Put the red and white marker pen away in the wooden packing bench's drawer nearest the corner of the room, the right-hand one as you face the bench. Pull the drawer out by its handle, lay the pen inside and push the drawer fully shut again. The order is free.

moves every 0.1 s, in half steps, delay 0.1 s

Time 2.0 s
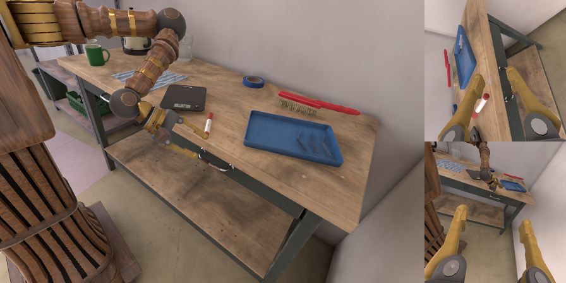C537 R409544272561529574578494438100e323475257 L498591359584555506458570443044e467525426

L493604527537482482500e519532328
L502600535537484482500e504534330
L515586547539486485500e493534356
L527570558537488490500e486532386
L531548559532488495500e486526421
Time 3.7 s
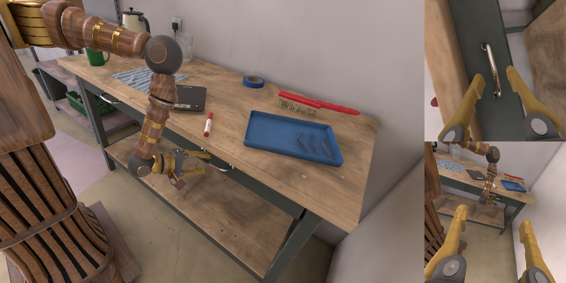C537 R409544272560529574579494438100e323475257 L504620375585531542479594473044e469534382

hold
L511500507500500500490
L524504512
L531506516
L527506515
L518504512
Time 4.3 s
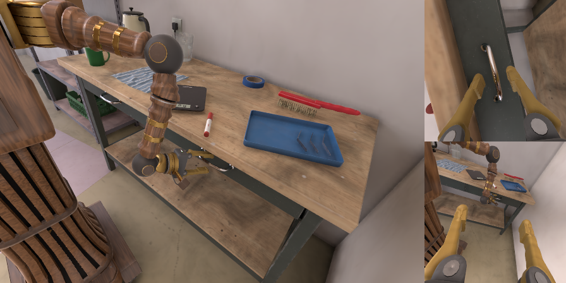C537 R409544272560529574579494438100e323475257 L507621376585531542479594473044e469533383

L508502508
hold
hold
L499498504
L499498504500500498466
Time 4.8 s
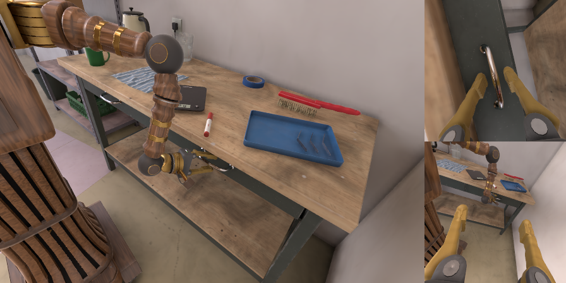C537 R409544272560529574579494438100e323475257 L510622378585531542479594473034e469534383

hold
hold
hold
L498494501500500500500
hold
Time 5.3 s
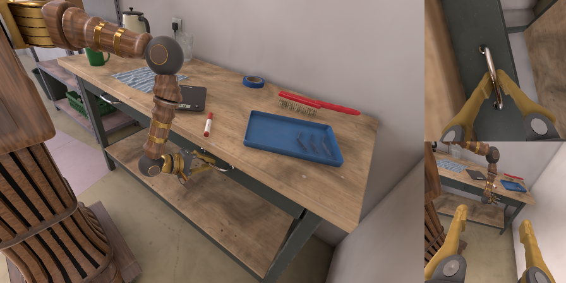C537 R409544272560529574579495438100e323475257 L510622378586531542479594474004e469534383

L492494498
L486494488
L472494471e491516469
L453494448e486520454
L433494420e479524433
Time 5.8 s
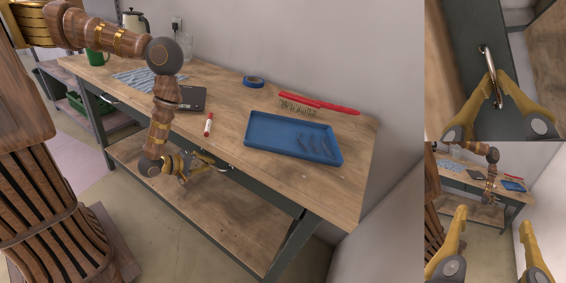C537 R410544272560529574579494438100e323475257 L509622377585530543480594474003e469534382

L416494397e471524415
L409494390e458518391
L411494392e452518392
L411494392e443516387
L411494390e434516390
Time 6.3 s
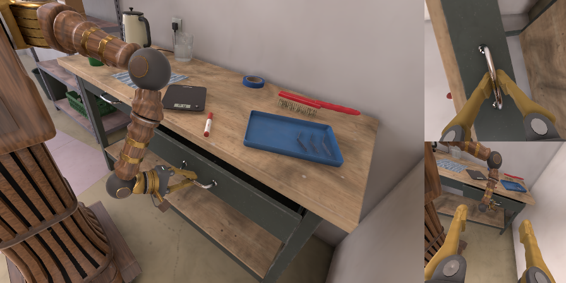C537 R410544272560529574579494438100e323475257 L493622357585530543480594474003e464537367

L414494395e424508387
L422494405e427508402
L434494422e436506423
L450494443e450506445
L468494463e460506460
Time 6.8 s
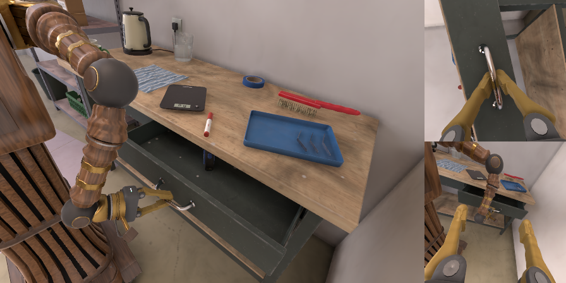C537 R409544272560529574579495438100e323475257 L478622338585530543480594474003e451538346

L480494479e477506478
hold
hold
hold
L498496501500500500500
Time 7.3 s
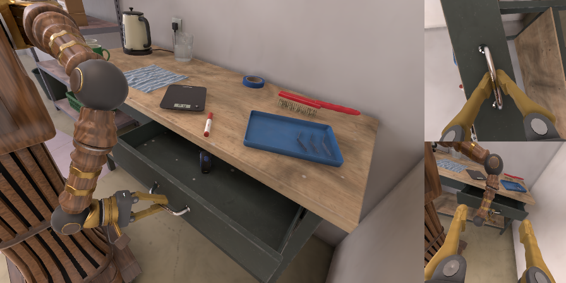C537 R409544272560529574579494438100e323475257 L476622335585530543480594474003e447538342

hold
hold
hold
hold
hold
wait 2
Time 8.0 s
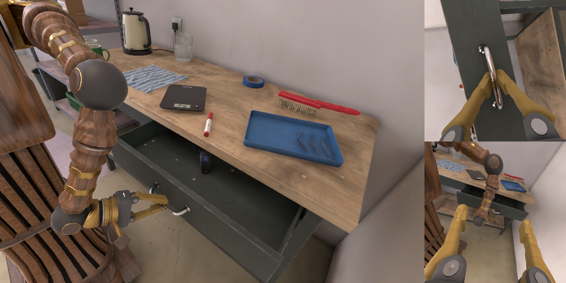C537 R409544272560529574579494438100e323475257 L476622335585530543480594474003e447538342

L499496504500500500518
hold
L497498503
hold
L490498500500502500516
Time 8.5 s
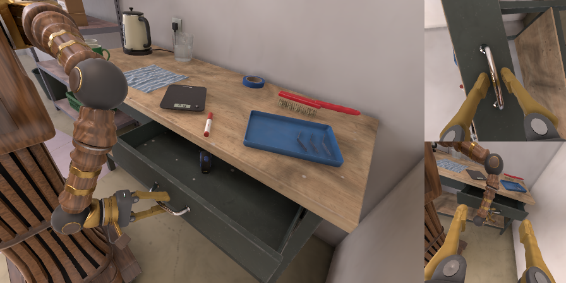C537 R409544272560529574579494438100e323475257 L476622335585530543480594474024e447537342

L465488483
L442474468498506501500e458484459
L435458464491514510500e469450466
L447446471487524520500e493422486
R497498503 L470432489486530525500e522404518
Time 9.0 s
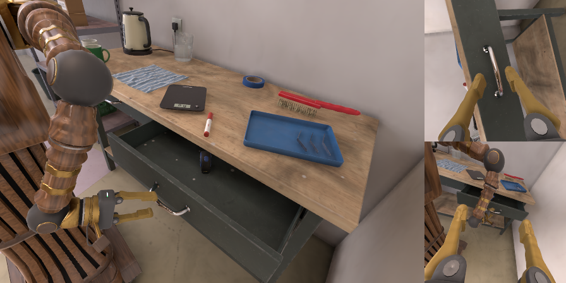C537 R409544272560528574579495438100e323475257 L469618330586533539477593473040e442533337

L492424508485532527500e541392545
L515418530485534529500e554380575
L535420550487532530500e565380608
L553428570487532530500e569384642
L564438583489530530500e565396674
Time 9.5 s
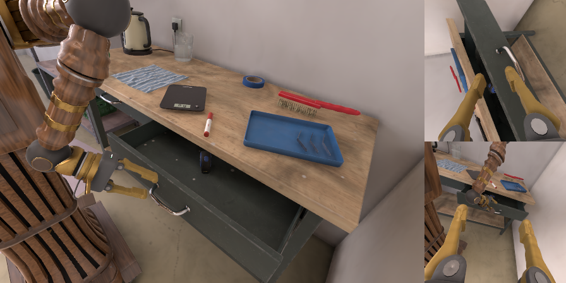C537 R409544272560528575579494438100e323475257 L470600334582556509448581472040e451506349

L573454592490530533500
L578466597492528535500e533434720
L577472601494528535500e509450726
L572472604493526537500
L563466606495526538500
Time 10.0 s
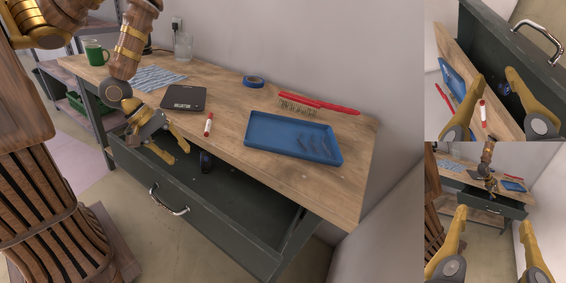C537 R409544272560528575579494438100e323475257 L486591354564576488423562482040e461486396

L556460610495524538500
L549454615497524538500
L546452618497522538500
L541454619497522536500
L538460616497522536500
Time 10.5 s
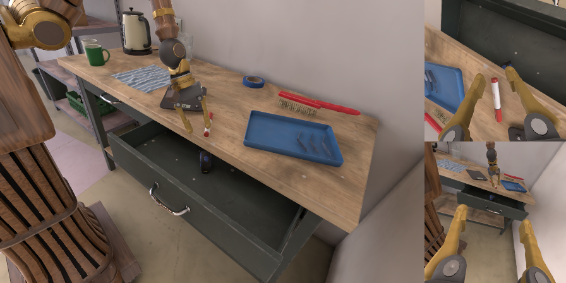C537 R409544272560528575579494438100e323475257 L498584378534590474406535497040e446470419

L532476608499522539500e541522380
L523490592499522539500e560550405
L515504559498518533500e562560439
L507512532499514522500
hold
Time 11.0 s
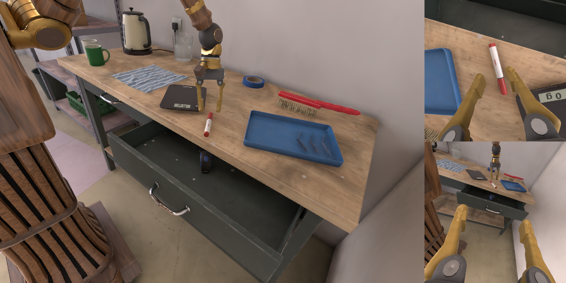C537 R409544272560529574579494438100e323475257 L504581397504595469401508512040e450471403

L498504508
hold
hold
hold
L497520497500496500497
L494540490500494500500
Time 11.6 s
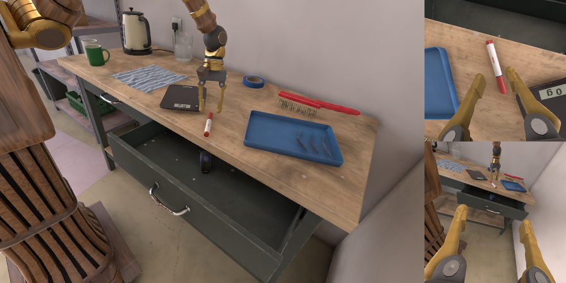C537 R409544272560529574579494438100e323475257 L505582398501595469401505514040e452474403

L495552488500492500500
L497548489
L496534493
L495520495
L496510499
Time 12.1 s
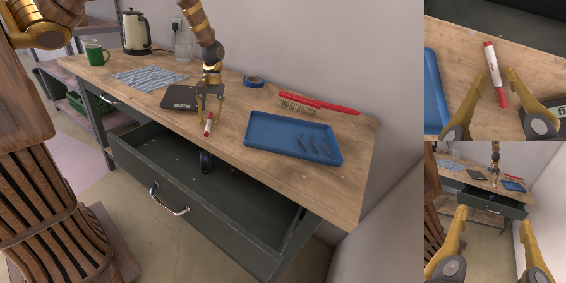C537 R409544272560529574579494438100e323475257 L504592395502595469401505511037e456479403

hold
hold
hold
L499498504500500500472
hold
hold
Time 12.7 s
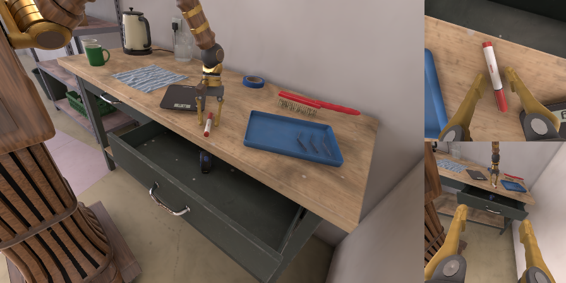C537 R409544272560529574579494438100e323475257 L504594395502595469401505511037e457479403

hold
hold
hold
hold
hold
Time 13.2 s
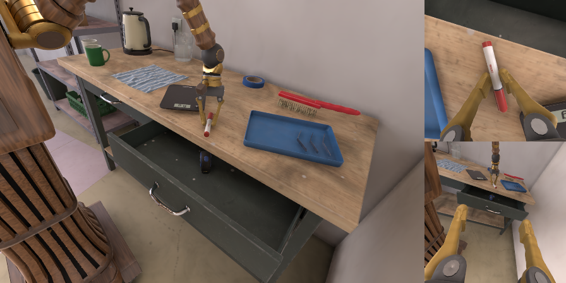C537 R409544272560529574579494438100e323475257 L504594395501595469401505511015e457480403

L496486501
L493466496
L489452493
L489452493
L493464496
L496480499
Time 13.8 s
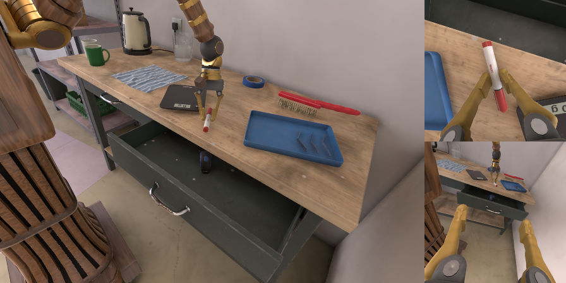C537 R409544272560528574579494438100e323475257 L503587394502595469401505510015e454475401

hold
hold
hold
L484498482503484495500
L471498460506468491500
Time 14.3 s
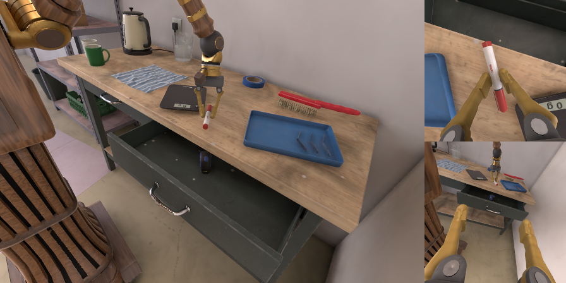C537 R409544272560529574579494438100e323475257 L503585393501595469401505511015e453474400

L457498440509458490500
L452500435508456492500
L452508433508454492500
L454514435508454494500
L455524438505454495500
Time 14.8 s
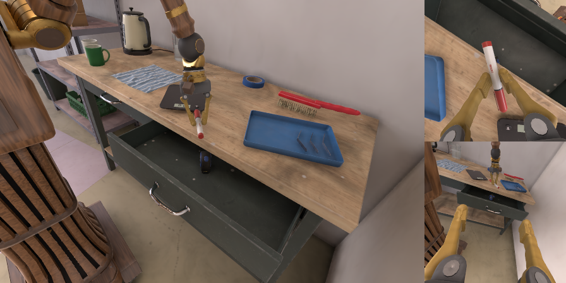C537 R409544272560529574579494438100e323475257 L495586380516596478402512482015e446467392

L459536447505454497500
L465554459504454499500
L473570469501454502500e554562480
L480582479499454504500e576586510
L491590487497454503500e581604522
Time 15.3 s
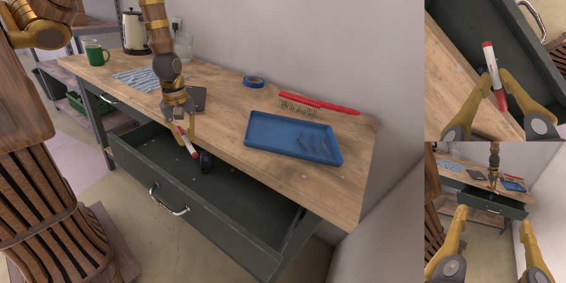C537 R409544272560529574579494438100e323475257 L487593368523597488413515453015e449470392

L499594494494454501500e579616529
L504598501490454498500
L507596506489456495500
L508592510487456495500
L507582512487460495500
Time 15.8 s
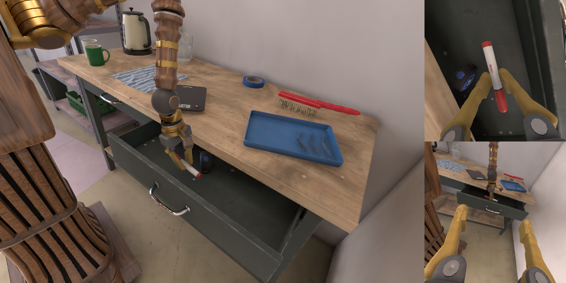C537 R409544272560529574579494438100e323475257 L487616364525597492437510423015e465495405

L505570512489466495500
L502550511493478496500
L500532508
L497516505498498500500
L497506505
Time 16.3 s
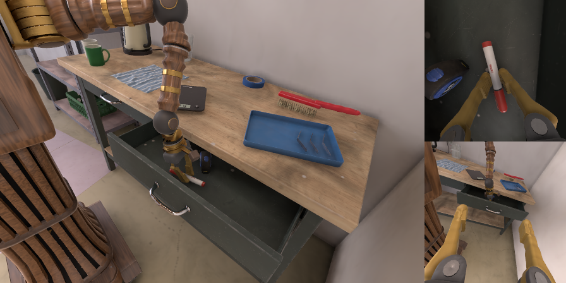C537 R409544272560529574579494438100e323475257 L489630366530595492457506410015e469512411

hold
hold
hold
hold
L497498505500500500517
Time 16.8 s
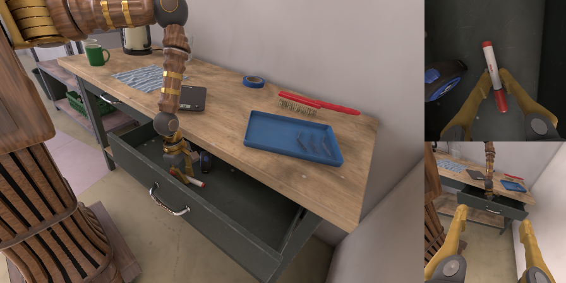C537 R409544272560529574579494438100e323475257 L489632366530595491457505410015e469513412

hold
hold
hold
L497486503
L497464503
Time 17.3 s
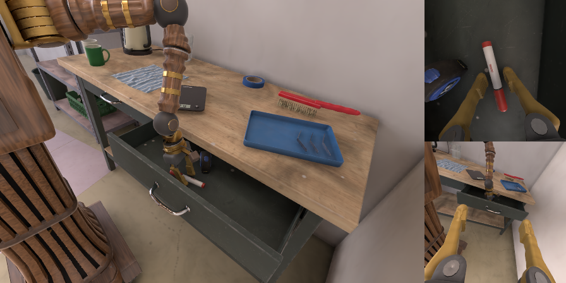C537 R409544272560529574579494438100e323475257 L489631366530595491457505410032e469513412

L498438500503494497500e495458478
L497420495505484489500e493454476
L497412487506472483500
L495406476506466477500
L492406465504464474468
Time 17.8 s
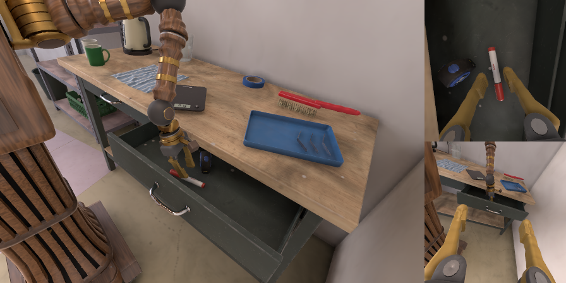C537 R409544272560528574579494438100e323475257 L489621365534594494462507408032e467505414

L486410457505464472500
L479422452505462472500
L472438444505462470500e494482373
L468456437503464470500
L463474431503466470500
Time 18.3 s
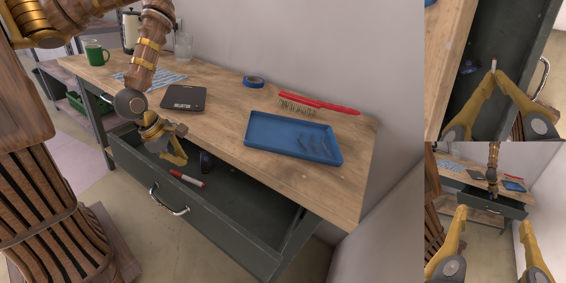C537 R409544272560529574579494438100e323475257 L486600354553584511495516401000e465495398

L458494428501466469500
L454512427501464469500e468554340
L453528431501464469500e464578349
L456542436501466469500
L460554445499468469500
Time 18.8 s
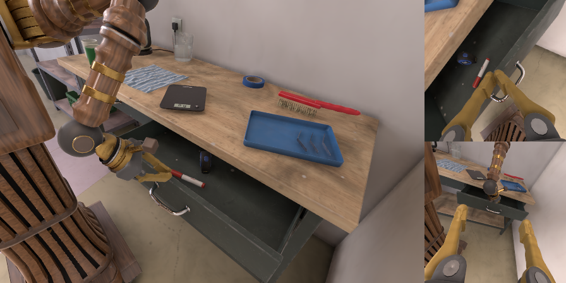C537 R409544272560529574579494438100e323475257 L478598339565571527523515404000e460500366

L464562452499468469500
L470564464499468469500
L475562475499468469500
L484556488498472473500e456604452
L494548501498480481500e471588475
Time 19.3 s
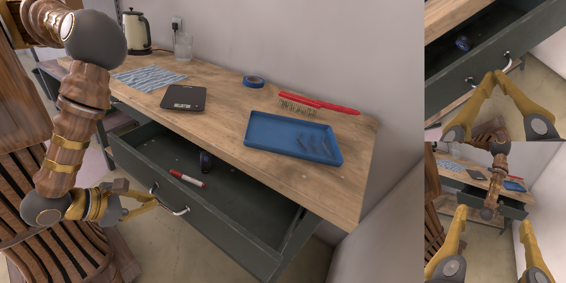C537 R409544272560529574578494438100e323475257 L470613327571553547552506415000e448521342

L500534508498490489500e487564493
L502518509e493542496
Le493520496
hold
hold
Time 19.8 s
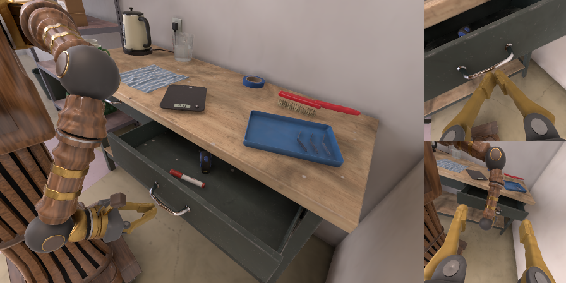C537 R409544272560529574579494438100e323475257 L470620327571546553560500420000e445531340

hold
L508498516
L521498534498498501500
L538500554e530500530
L551498572e540500540
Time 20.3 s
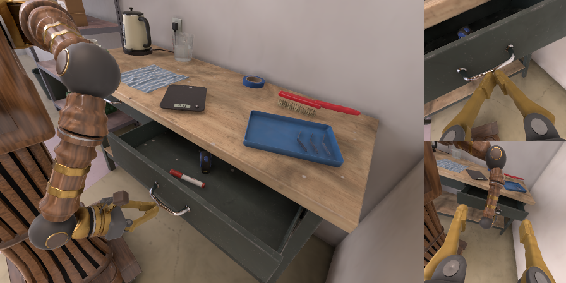C537 R409544272560528574579494438100e323475257 L471620328571547553560500420000e446530341

L565498590e544500548
L580500606e550498559
L584500613e549498563
L582500610e545502562
L581500608e539500561
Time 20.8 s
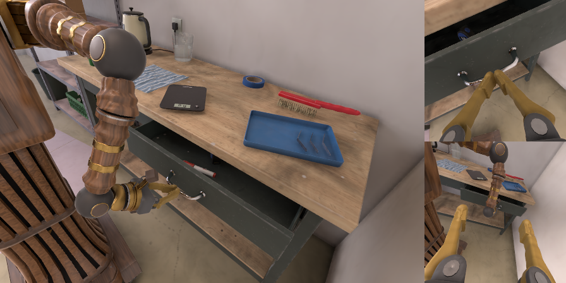C537 R409544272560528574579494438100e323475257 L484620345570548553560500420000e456526352

L581502608e535500562
L574502602e530504556
L567502590e525508551
L553502572
L540502557
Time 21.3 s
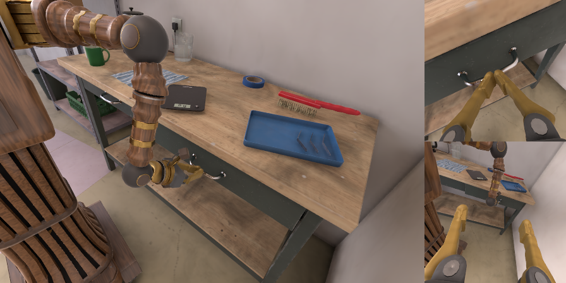C537 R409544272560528574579494438100e323475257 L500620366570548553560500420000e464522366

L530502544
L522502536
L513502524
hold
hold
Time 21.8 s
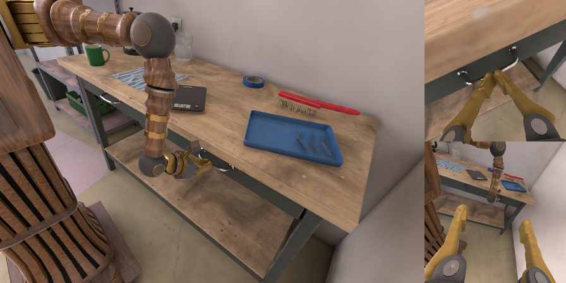C537 R409544272560528574579494438100e323475257 L506620373570548553560500420000e466521371

hold
L485492486
L466484461502500499540e485508461
L443476431500500498540e478506447
L433472418500500498540e473508440
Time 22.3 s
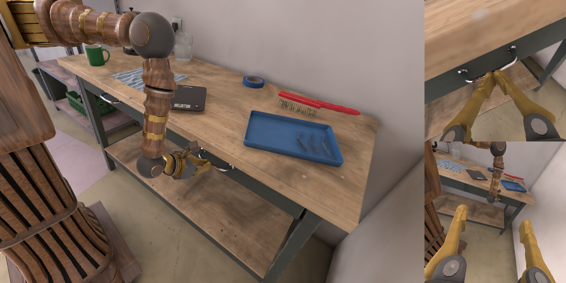C537 R409544272560529574579494438100e323475257 L504619371570548553561500420004e466521369

L438476425500500500540
L449480440500500500540
L464486461500500500540
L476490474
hold
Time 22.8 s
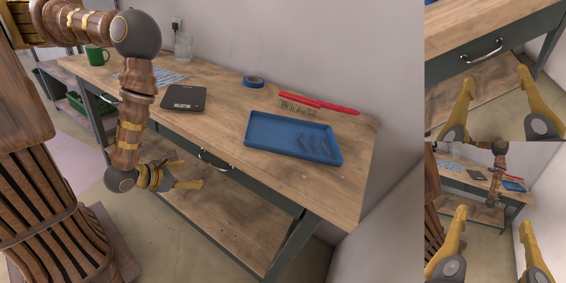C537 R409544272560529574579494438100e323475257 L492615356570547553560500420092e461519359

L495496497
hold
L498498501
hold
hold
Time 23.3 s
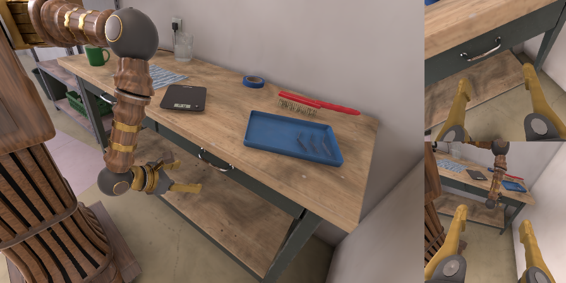C537 R409544272560529574579494438100e323475257 L491614354570547553560500420100e460519358

hold
hold
hold
hold
hold
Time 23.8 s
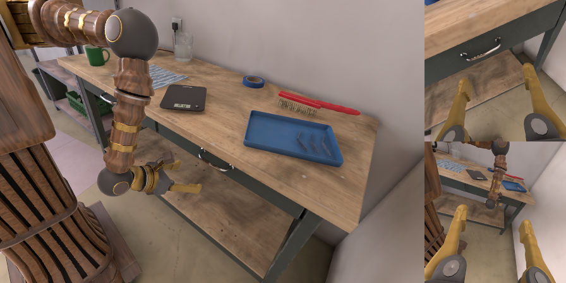C537 R409544272560529574579494438100e323475257 L491614354570547553560500420100e460519358

hold
hold
hold
hold
hold
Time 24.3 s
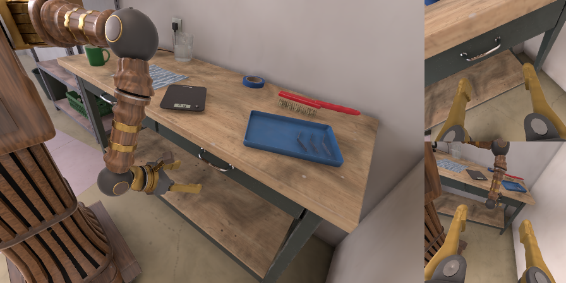C537 R409544272560529574579494438100e323475257 L491614354570547553560500420100e460519358

hold
hold
hold
hold
hold
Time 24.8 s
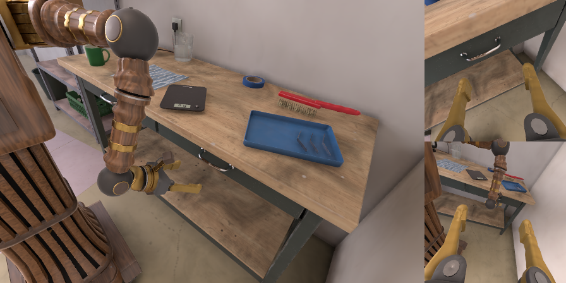C537 R409544272560529574579494438100e323475257 L491614354570547553560500420100e460519358

done
